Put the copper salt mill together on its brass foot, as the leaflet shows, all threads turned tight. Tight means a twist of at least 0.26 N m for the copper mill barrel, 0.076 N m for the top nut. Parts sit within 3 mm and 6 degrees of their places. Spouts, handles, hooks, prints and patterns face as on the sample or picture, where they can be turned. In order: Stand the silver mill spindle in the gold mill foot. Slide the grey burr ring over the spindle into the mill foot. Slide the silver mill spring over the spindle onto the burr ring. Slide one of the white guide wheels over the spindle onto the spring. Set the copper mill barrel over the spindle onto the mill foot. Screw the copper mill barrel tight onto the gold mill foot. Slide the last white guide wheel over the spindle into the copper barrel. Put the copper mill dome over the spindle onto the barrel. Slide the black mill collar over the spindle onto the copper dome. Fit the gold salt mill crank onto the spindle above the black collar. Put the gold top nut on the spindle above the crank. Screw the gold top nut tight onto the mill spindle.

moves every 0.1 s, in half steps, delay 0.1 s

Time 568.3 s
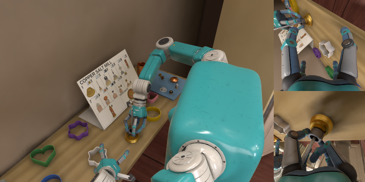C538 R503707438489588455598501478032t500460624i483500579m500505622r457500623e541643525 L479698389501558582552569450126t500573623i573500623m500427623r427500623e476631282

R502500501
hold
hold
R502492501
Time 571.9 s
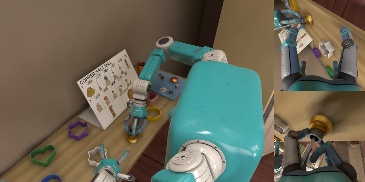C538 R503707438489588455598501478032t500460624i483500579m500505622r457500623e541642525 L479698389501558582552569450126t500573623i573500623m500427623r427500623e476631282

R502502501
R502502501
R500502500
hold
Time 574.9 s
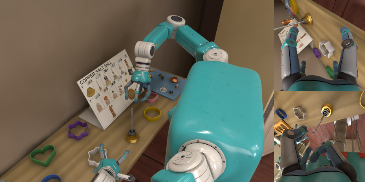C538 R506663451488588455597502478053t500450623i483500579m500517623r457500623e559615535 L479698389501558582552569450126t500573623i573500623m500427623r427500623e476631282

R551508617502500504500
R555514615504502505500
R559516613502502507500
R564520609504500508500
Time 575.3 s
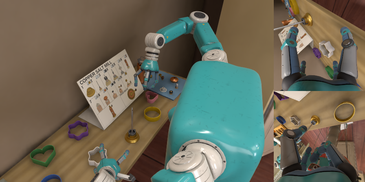C538 R517666476483588456597507477053t500450623i483500579m500517623r457500623e591611538 L479698389501558582552569450126t500573623i573500623m500427623r427500623e476631282

R567522609504500508500
R570526604502500507500
R571528602504500508500e589456454
R575532600504500508500
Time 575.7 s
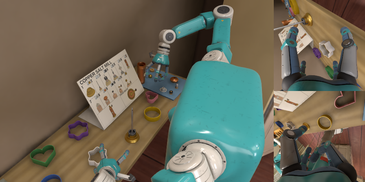C538 R532672500478588458596512476053t500450623i483500579m500517623r457500623e614600530 L479698389501558582552569450126t500573623i573500623m500427623r427500623e476631282

R579534595503500510500
R581540592502500507500
R582544588502500507500
R584552582502500507500
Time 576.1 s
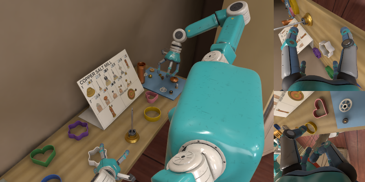C538 R549680520473587460595518475053t500450623i483500579m500517623r457500623e623595523 L479698389501558582552569450126t500573623i573500623m500427623r427500623e476631282

R582560575504500505500
R574572562504500505500
R558580545
R534568525
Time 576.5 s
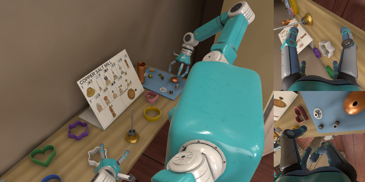C538 R564692534469587461594522475053t500450623i483500579m500517623r457500623e624597523 L479698389501558582552569450126t500573623i573500623m500427623r427500623e476631282

R513546509502500501500
R502524501
R500510500
hold
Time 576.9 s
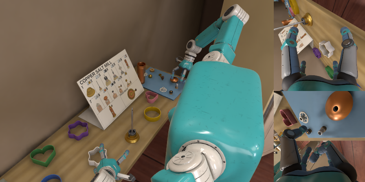C538 R569704537468587462594524475053t500450623i483500579m500517623r457500623e620601527 L479698389501558582552569450126t500573623i573500623m500427623r427500623e476631282

hold
hold
hold
R501498498
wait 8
R501514498
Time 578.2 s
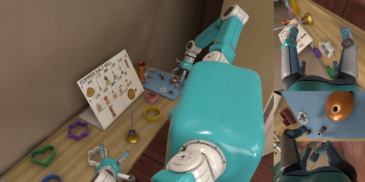C538 R569704537468587462594524475053t500450623i483500579m500517623r457500623e620601527 L479698389501558582552569450126t500573623i573500623m500427623r427500623e476631282

R500528497
R498530499
R500524500
R501514498
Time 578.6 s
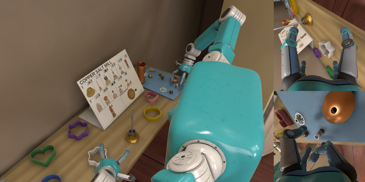C538 R569709537468587462594524475053t500450623i483500579m500517623r457500623e617604529 L479698389501558582552569450126t500573623i573500623m500427623r427500623e476631282

hold
hold
hold
Rt500520500m500490497
Rt500520501m500488495
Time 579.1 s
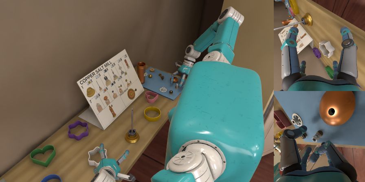C538 R569711537468587462594524475052t500451623i483500579m500516623r457500623e616605530 L479698389501558582552569450126t500573623i573500623m500427623r427500623e476631282

Rt500519500m500488495
Rt500510499m500489494
Rm500490495
Rm500492496
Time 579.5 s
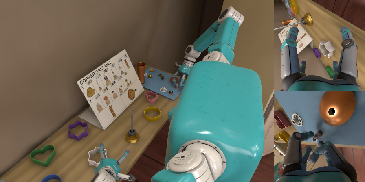C538 R569711537468587462594524475018t500472624i483500579m500504617r457500623e616605530 L479698389501558582552569450126t500573623i573500623m500427623r427500623e476631282

Rt500502500
Rt500504500m500494497
Rt500506499m500493496
Rt500508498m500491495
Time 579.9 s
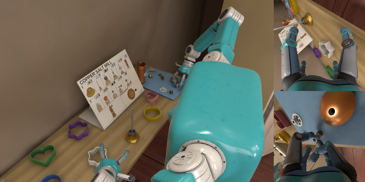C538 R569711537468587462594524475010t500474624i483500579m500497615r457500623e616605530 L479698389501558582552569450126t500573623i573500623m500427623r427500623e476631282

Rt500509497m500490493
Rt500510496m500490492
Rt500512494m500490491
hold
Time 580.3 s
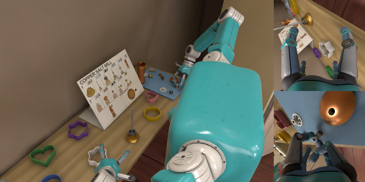C538 R569711537468587462594524475009t500474624i483500579m500496615r457500623e616605530 L479698389501558582552569450126t500573623i573500623m500427623r427500623e476631282

R500498500
hold
hold
R500482500
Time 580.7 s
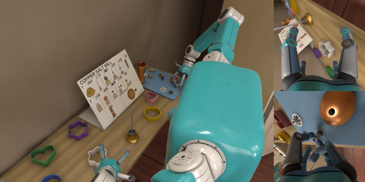C538 R569711537468587462594524475009t500474623i483500579m500497615r457500623e616605530 L479698389501558582552569450126t500573623i573500623m500427623r427500623e476631282

R498464499500498500500
R493434490500492500500
R483412475500484500500
R468404452500474500500e533472469
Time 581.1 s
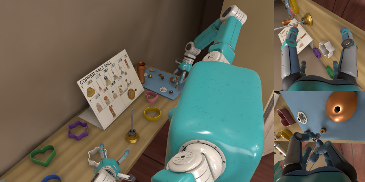C538 R567701536470587460595524479009t500474623i483500579m500497615r457500623e621599525 L479698389501558582552569450126t500573623i573500623m500427623r427500623e476631282

R453410433500466500500e523484479
R442420420500460500500
R437432414500458500500
R432440407500454500500
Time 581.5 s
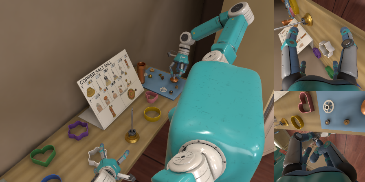C538 R557683521481587455597523505009t500474623i483500579m500497615r457500623e623597524 L479698389501558582552569450126t500573623i573500623m500427623r427500623e476631282

R428444405498450499500
R427450404498448499500
R425456403499448502500
R426460401499448502500
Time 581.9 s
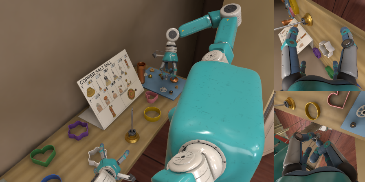C538 R543673503498587451591523536009t500474623i483500579m500497615r457500623e613602531 L479698389501558582552569450126t500573623i573500623m500427623r427500623e476631282

R425462400498448499500e356542538
R423466399498450499500
R421468395500450500500
R422472393499452502500
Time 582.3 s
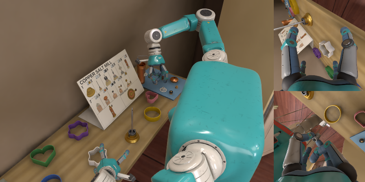C538 R525665478519587454567523571009t500474623i483500579m500497615r457500623e573613538 L479698389501558581552569450126t500573623i573500623m500427623r427500623e476631282

R422476393499456502500
R423480392500460500500e344510432
R427486394500466500500e362502418
R439498408499474502500e394504422
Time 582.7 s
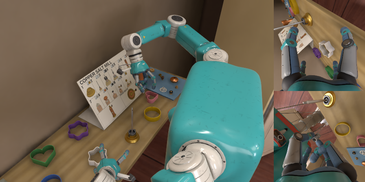C538 R510660458531587461544523587009t500474623i483500579m500497615r457500623e546615529 L479698389501558581552569450126t500573623i573500623m500427623r427500623e476631282

R453510428499480502500
R474516461
R492520487500496500500
R501516498
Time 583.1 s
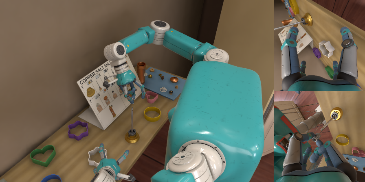C538 R499663443537587467530523593009t500474623i483500579m500497615r457500623e528618515 L479698389501558582552569450126t500573623i573500623m500427623r427500623e476631282

R501510498
R501504498
hold
hold
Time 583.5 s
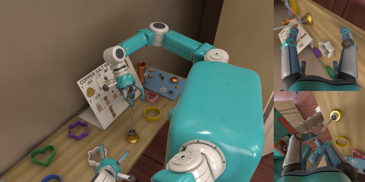C538 R499665443537587467529523593009t500474623i483500579m500497615r457500623e527619515 L479698389501558582552569450126t500573623i573500623m500427623r427500623e476631282

hold
hold
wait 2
R504502498503500502500
R505506496506500505500
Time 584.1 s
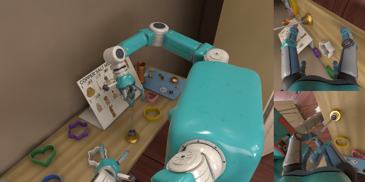C538 R499666443536587467529523593009t500474623i483500579m500497615r457500623e528619515 L479698389501558582552569450126t500573623i573500623m500427623r427500623e476631282

R505506496506500505500
R504506498505500504500
R501508498
R501508498
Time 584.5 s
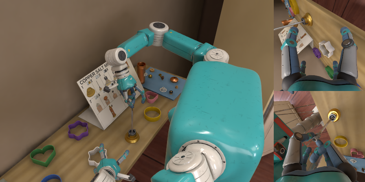C538 R499668442534589470529520594009t500474623i483500579m500497615r457500623e527618514 L479698389501558582552569450126t500573623i573500623m500427623r427500623e476631282

hold
R503500500
hold
hold
hold
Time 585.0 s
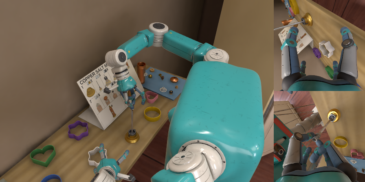C538 R500669442534589470529520594009t500474623i483500579m500497615r457500623e527619514 L479698389501558582552569450126t500573623i573500623m500427623r427500623e476631282

R501520498
R500546500
R502570501
R502588501
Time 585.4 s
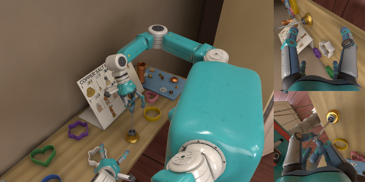C538 R499678442534589470529520594009t500474623i483500579m500497615r457500623e527624514 L479698389501558582552569450126t500573623i573500623m500427623r427500623e476631282

R501596498
R501594498
R502586501
R502574501e497536490
